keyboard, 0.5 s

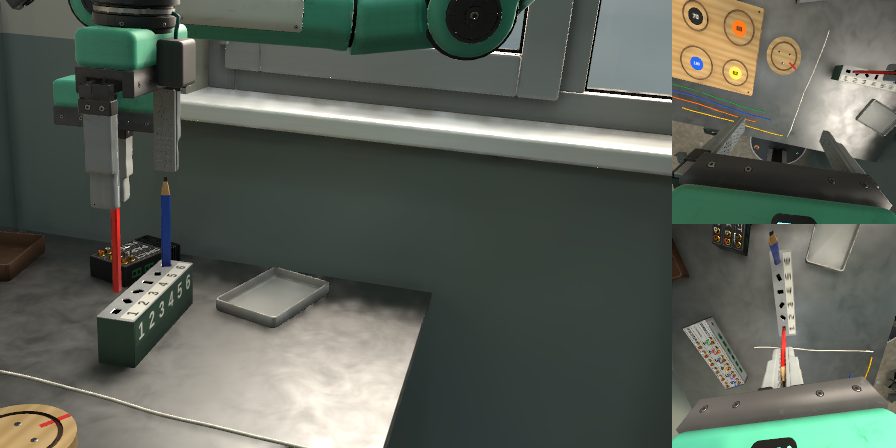R -232 250 807, 0 100 0, 100 0 -10, 6. L -155 174 612, 0 100 0, 18 0 98, 110. Camera 457, 2 32 95, 100 -6 0

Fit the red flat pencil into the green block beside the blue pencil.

R> d4 r5 w20 q21 x6
